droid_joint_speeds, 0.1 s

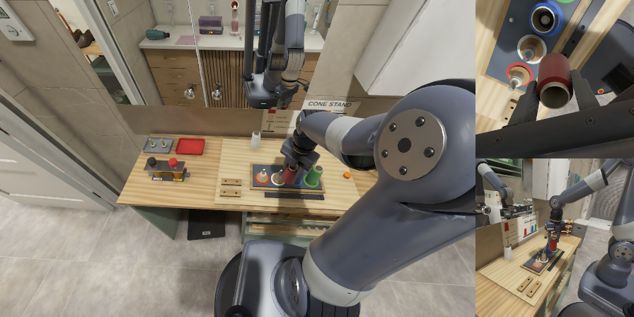R joints -10 18 106 0 57 -137, 401 59 177, 0 -1 -100, -54 -84 1, 43. Torso joints 481. Base. Camera 12 170 718, 58 14 -80, 23 -97 0

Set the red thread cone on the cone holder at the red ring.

[-0.51, 0.30, -0.40, 0.00, 0.11, 0.38, 0.67, 0.000, 0.000, 0.000, 0.00]
